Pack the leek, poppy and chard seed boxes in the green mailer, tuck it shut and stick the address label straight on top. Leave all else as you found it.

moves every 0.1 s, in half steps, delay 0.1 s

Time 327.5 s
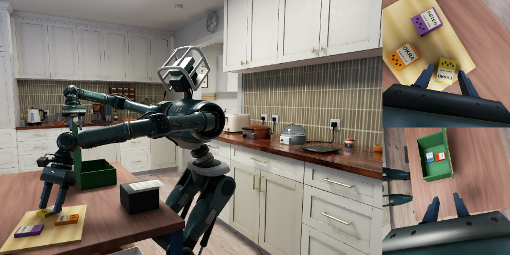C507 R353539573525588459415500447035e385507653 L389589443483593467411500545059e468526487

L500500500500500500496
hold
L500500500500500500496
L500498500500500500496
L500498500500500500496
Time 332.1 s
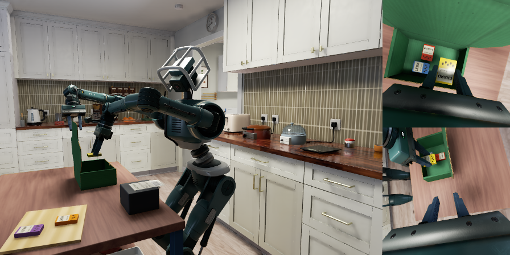C507 R353539574525588459415500447035e385507653 L387565543469593481448500585039e458502503

L502542499
L500562500
L498572501
L500572500
L500560500
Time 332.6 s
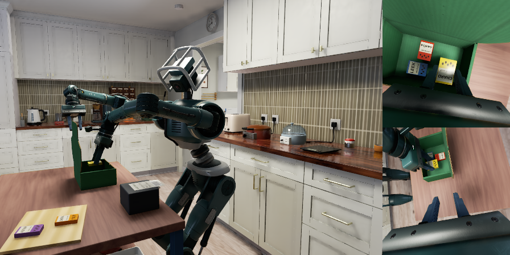C507 R353539574525588459415500447035e385507653 L387582543469593481448500585039e456510503

L500544500
L500530500
L500520500
L500510500498500501510
L500504500498500501508
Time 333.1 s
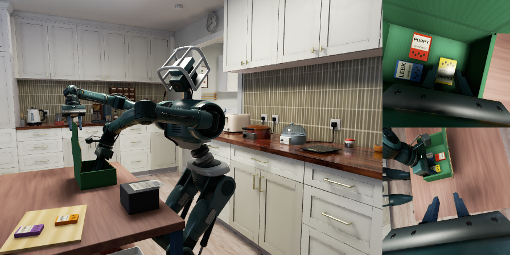C507 R353539574525588459415500447035e385507653 L387590542469593481448500585039e454515503

hold
hold
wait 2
R501500486 L500488500
R504500466 L500470500
R506502444500502500500 L500446500
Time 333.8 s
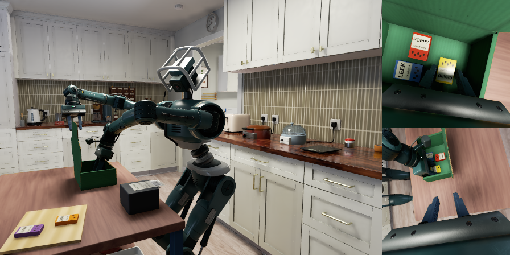C507 R353539571525588459415500447035e385507650 L387588543468593480448500585047e455513503

R506502428 L502428499
R506502441 L502416496502504499500e518454493
R505500462 L504416489502508499488
R502500480 L509424472502522499500
R500500490 L515434452502540499500
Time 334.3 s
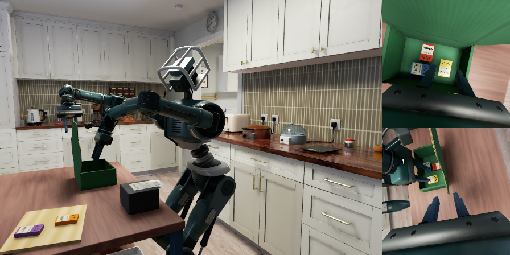C507 R355539557525588459414500448035e385506639 L388565540467593484455500589035e461503499

L520442432503554497500
L525444423503564495500
L527448422502568496500
L528450420503568497500
L530448419503566500500
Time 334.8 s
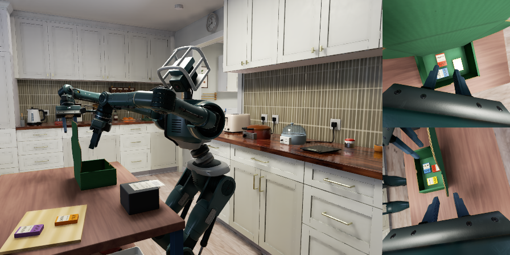C507 R355539557525588459415500448035e385506638 L394552522467594505505497600035e479505482

L527448419504568505500
L524454419503568507500
L517460416504568512500
L505478414504566515500
L492494417505560516500
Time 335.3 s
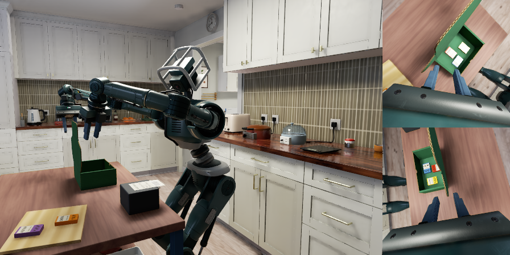C507 R355539557525588459414500448035e385506638 L400539499471591529564496577035e487510476

L488504438504546512500
L491506461502530509500
L495502481499516506500
L498500491500506503500
hold
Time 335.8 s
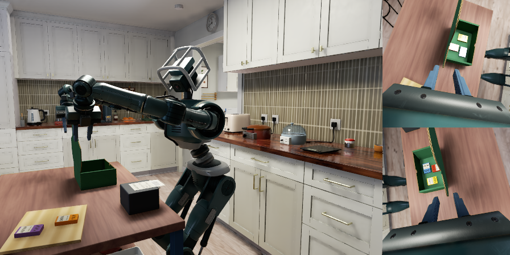C507 R355539557525588459414500448035e385506638 L398539487474588541585500553035e483513478

L499502498
hold
hold
R505516493 L495516507500502500500
R509532485 L489532514500504500500
R509544480 L484542518
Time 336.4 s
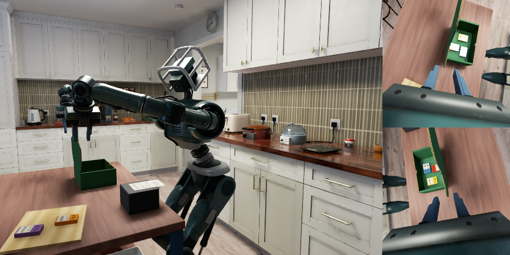C507 R355542556525588459415500448035e385508638 L397542488475587541585500552035e482515478

R514546479 L484546521500502500500
R514546479 L485546523
R512544480 L488544523e497514500
R510534484 L491534518e497506500
R507524489 L495522509
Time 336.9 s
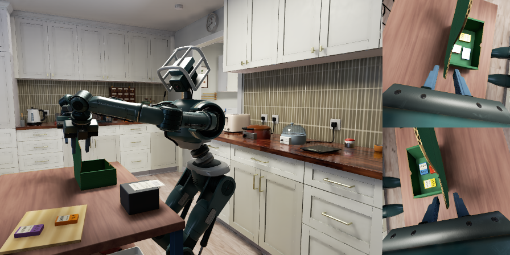C507 R359554550525588459415500448035e384513637 L393554493476588542586500551035e480519478

L497510505
hold
hold
R500500500500500500492 L502498499500500500492
hold
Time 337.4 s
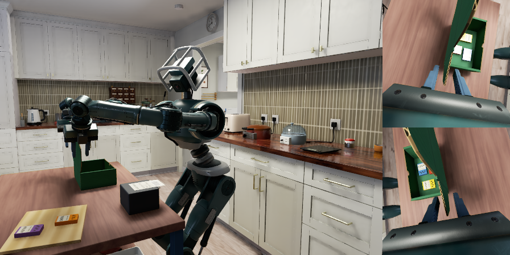C507 R359556549525588459414500448029e384513636 L393556494475588542586500551029e480519478

R500500500500500500492 L500500500500500500492
hold
R500500500500500500492 L500500500500500500492
hold
R500500500500500500494 L500500500500500500495
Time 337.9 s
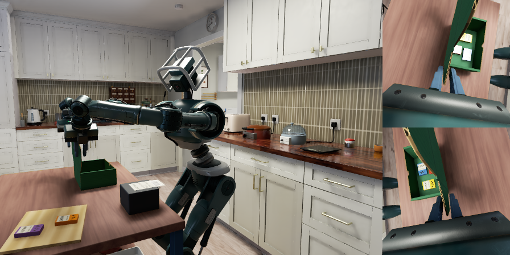C507 R359556549525588459414500448013e384513636 L393556494475588542586500551013e480519478

hold
R500500500500500500497 L500500500500500500497
hold
hold
hold
